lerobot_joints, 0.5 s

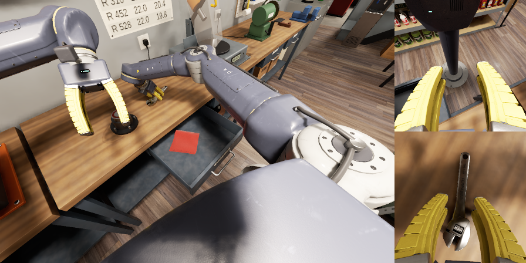R joints 84 19 -105 59 -144 95 77, 802 -265 916, 26 -42 -87, -85 -53 0, 49. L joints 98 11 -90 91 -86 140 -148, 389 0 1205, -76 17 -63, 12 99 12, 64. Camera 80 -44 1477, 49 -36 -79, -59 -81 0
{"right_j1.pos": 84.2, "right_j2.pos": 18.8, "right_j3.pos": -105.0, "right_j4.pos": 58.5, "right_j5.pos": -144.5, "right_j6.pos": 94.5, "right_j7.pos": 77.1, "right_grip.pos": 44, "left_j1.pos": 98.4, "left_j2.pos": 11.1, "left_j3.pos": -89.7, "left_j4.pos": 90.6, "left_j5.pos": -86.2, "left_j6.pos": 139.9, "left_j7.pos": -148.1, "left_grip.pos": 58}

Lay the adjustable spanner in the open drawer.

{"right_j1.pos": 83.6, "right_j2.pos": 18.6, "right_j3.pos": -104.9, "right_j4.pos": 58.0, "right_j5.pos": -144.6, "right_j6.pos": 94.0, "right_j7.pos": 77.2, "right_grip.pos": 44, "left_j1.pos": 98.4, "left_j2.pos": 11.1, "left_j3.pos": -89.8, "left_j4.pos": 90.5, "left_j5.pos": -86.3, "left_j6.pos": 140.0, "left_j7.pos": -148.3, "left_grip.pos": 58}
